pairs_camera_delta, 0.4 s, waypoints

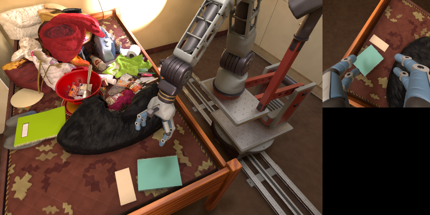R -33 92 718, -32 81 50, -82 -50 29, 88, tips 18 -53 147, 18 51 147, -18 51 147, -18 -51 147. Base. Camera 1504, -1 -67 -74

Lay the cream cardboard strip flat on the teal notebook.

position x=-86 y=+74 z=+5 rotation rx=+10.7 ry=-17.7 rz=-17.9 grip=-6 thumb thumb_x=+0 thumb_y=+5 thumb_z=+0 index index_x=+0 index_y=-2 index_z=-1 middle middle_x=+0 middle_y=-2 middle_z=-1 ring ring_x=+0 ring_y=+2 ring_z=-1 | base forward=+0 left=+0 turn_left=+0.0
